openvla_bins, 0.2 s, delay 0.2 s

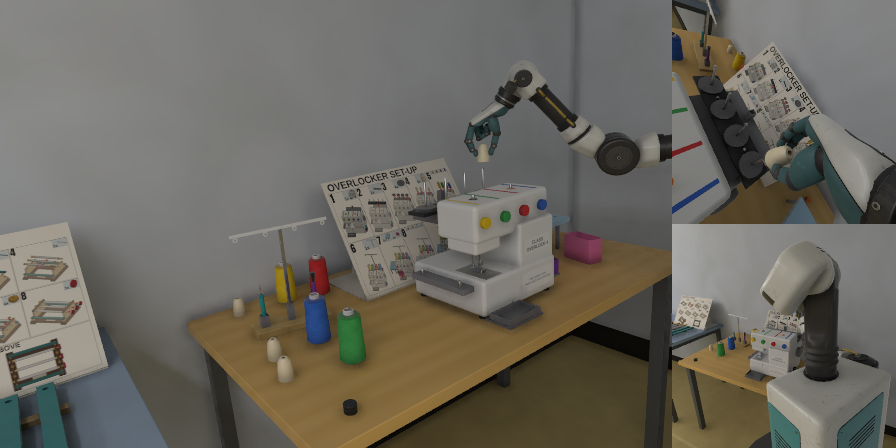R 419 -207 1413, 11 96 25, -90 -1 44, 23, tips 15 29 124, 24 68 125, 6 67 125, -10 43 56, -22 42 50. Base. Camera 1277, -10 -96 -25

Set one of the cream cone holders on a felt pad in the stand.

128 129 129 127 129 128 22 128 128 128 128 128 128 128 128 128 128 128 128 128 128 128 128 128 128
